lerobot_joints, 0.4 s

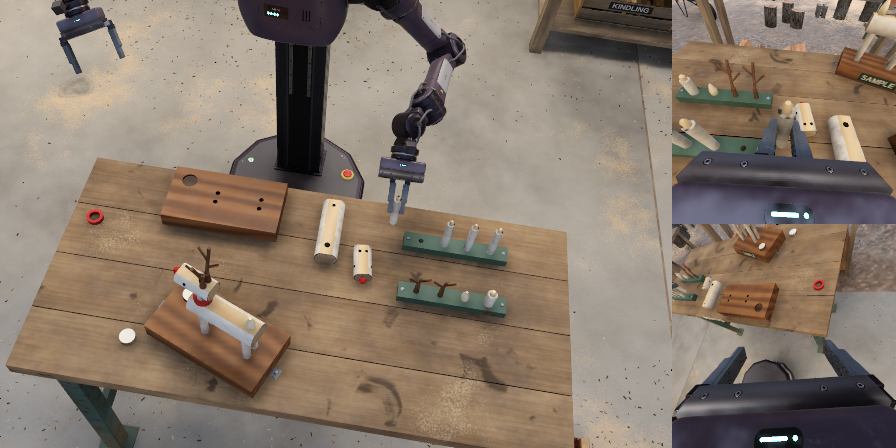R joints 67 134 -72 122 -46 43 -93, 319 -456 261, 52 44 -73, 32 -89 -31, 110. L joints -15 41 13 120 -33 -41 -121, 545 343 140, 84 0 -55, 0 -100 -1, 17. Torso joints 740. Base. Camera 1550 259 1547, -55 -3 -83, -15 99 6
{"right_j1.pos": 67.4, "right_j2.pos": 134.2, "right_j3.pos": -71.7, "right_j4.pos": 121.7, "right_j5.pos": -46.0, "right_j6.pos": 43.0, "right_j7.pos": -93.5, "right_grip.pos": 100, "left_j1.pos": -14.7, "left_j2.pos": 41.5, "left_j3.pos": 12.7, "left_j4.pos": 120.4, "left_j5.pos": -32.7, "left_j6.pos": -40.6, "left_j7.pos": -121.0, "left_grip.pos": 16, "t1.pos": 739.8, "forward.pos": 0.0, "left.pos": 0.0, "turn_left.pos": 0.0}

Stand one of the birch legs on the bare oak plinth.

{"right_j1.pos": 67.4, "right_j2.pos": 134.2, "right_j3.pos": -71.6, "right_j4.pos": 121.6, "right_j5.pos": -46.0, "right_j6.pos": 43.0, "right_j7.pos": -93.5, "right_grip.pos": 100, "left_j1.pos": -9.8, "left_j2.pos": 38.6, "left_j3.pos": -0.4, "left_j4.pos": 126.0, "left_j5.pos": -28.1, "left_j6.pos": -47.5, "left_j7.pos": -125.0, "left_grip.pos": 8, "t1.pos": 739.2, "forward.pos": 0.1, "left.pos": 0.1, "turn_left.pos": 0.0}
